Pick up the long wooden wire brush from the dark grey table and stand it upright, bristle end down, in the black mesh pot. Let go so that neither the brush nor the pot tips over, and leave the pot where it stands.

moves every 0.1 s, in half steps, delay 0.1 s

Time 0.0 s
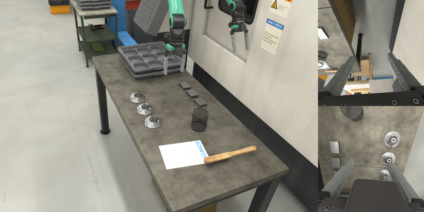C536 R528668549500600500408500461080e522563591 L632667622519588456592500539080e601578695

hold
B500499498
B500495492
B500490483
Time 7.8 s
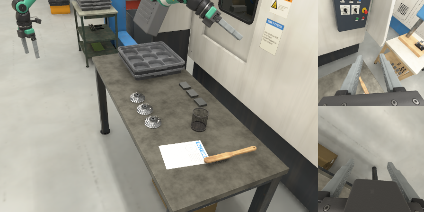C536 R342668584500600500418500558080e375563611 L581594482579554470489464407040e506574556

L565462470472462554500
L554468474481470546500
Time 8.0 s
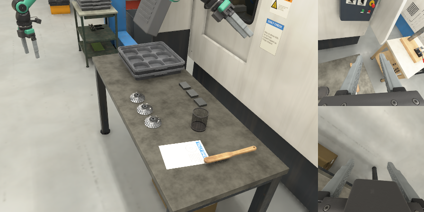C536 R342668584500600500418500558080e375563611 L588590478571565474511453412040e516566545

L542476480489478540500
L523486488495488525500
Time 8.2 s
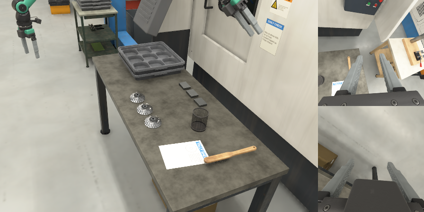C536 R342668584500600500418500558080e375563611 L591588477566571476521452415040e519562542

L512492494
hold
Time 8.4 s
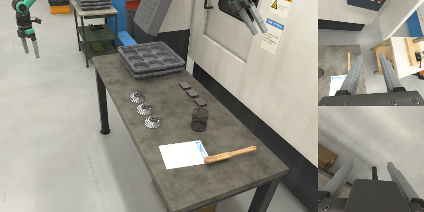C536 R342668584500600500418500558080e375563611 L593587476561576477528452416040e523557538

hold
hold
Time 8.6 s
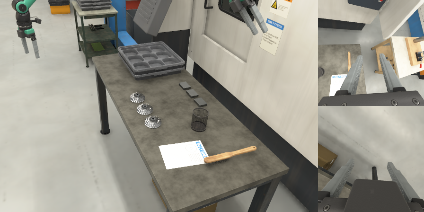C536 R342668584500600500418500558080e375563611 L594587476561576477528453416040e524556538

hold
R500504500e500506500 L500504500
R500514500e500514500 L500514500e499514502
R500526500e500526500 L500526500e499526502
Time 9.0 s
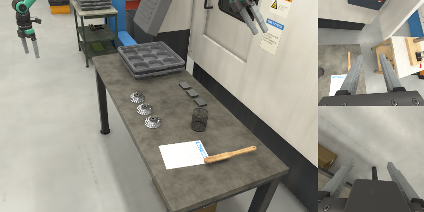C536 R342668584500600500418500558080e375563611 L594587476561576477528453416040e524556538

R500538500e500538500 L500538500e500538500
R500548500e494540495 L500548500e500548500
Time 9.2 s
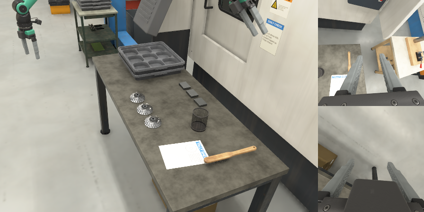C536 R342670584500600500418500558080e375565611 L594589476561576477528453416040e524558538

R500558500e488538490 L500558500e499554502
R498568499e491544492 L500568500e497560503
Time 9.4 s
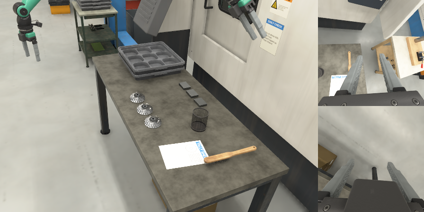C536 R342674584500600500418500558080e375568611 L594593476561576477528453416040e524562538

R498568499e495552496 L500568500e497560503
R498564499e500556500 L500562500e499560502
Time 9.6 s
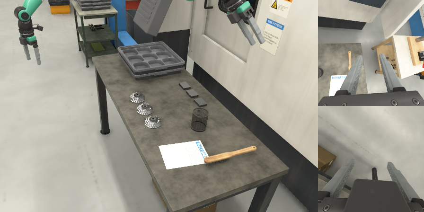C536 R343679584500600500418500558080e374572610 L594598476561576477528453416040e524567538

R498562499e500558500 L500558500e499558502
R497560497e500558500 L500556500e500558500
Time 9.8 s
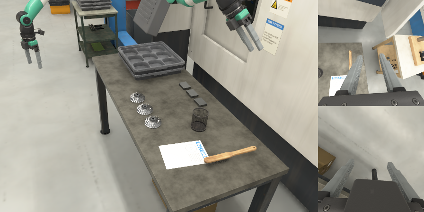C536 R343685584499600499418500558080e374576610 L594604476561576477528453416040e524572538

R498560499e500558500 L500556500e500558500
R498560499e500558500 L500556500e500558500
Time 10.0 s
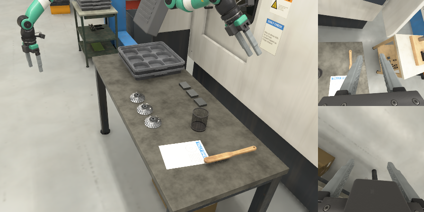C536 R343690584499600499418500558080e374581610 L594609476561576477528453416040e524577538

R498564499e502558501 L500560500e499558502
R498564499e502558501 L500562500e499560502
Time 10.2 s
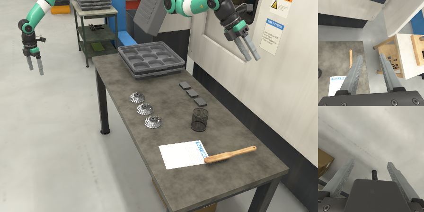C536 R343696584499600499418500558080e374589610 L594615476561576477528453416040e524584538

R498562499e502558501 L500562500e499560502
R497560497e500558500 L500558500e499558502
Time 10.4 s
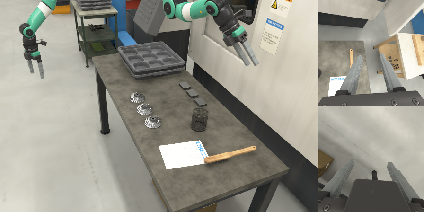C536 R343700584499600499418500558080e374591610 L594619476561576477528453416040e524587538

R497558497e500558500 L500556500e500558500
R498562499e500558500 L500558500e500558500
